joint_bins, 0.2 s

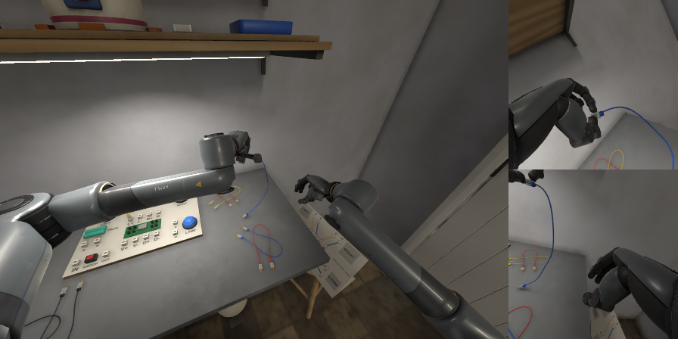R joints 12 46 -20 124 29 -57 51, 591 -171 1025, 24 38 -89, 96 0 26, 29, tips 17 24 123, 26 69 125, 6 70 125, -13 40 66. L joints 66 55 -63 116 20 -67 81, 652 34 1164, 47 -13 -87, -87 8 -48, 0, tips 17 -33 107, 25 -55 109, 6 -44 66, -13 -41 58. Torso joints 701. Base. Head 0 36. Camera 138 0 1472, 81 0 -59, 0 -100 0

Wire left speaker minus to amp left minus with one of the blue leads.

110 105 119 116 107 173 126 77 128 128 128 128 128 128 128 128 128 128 128 128 136 142 136 134 132 155 114 0 128 128 128 128 128 128 128 128 128 128 128 128 127 128 128 128 128 128
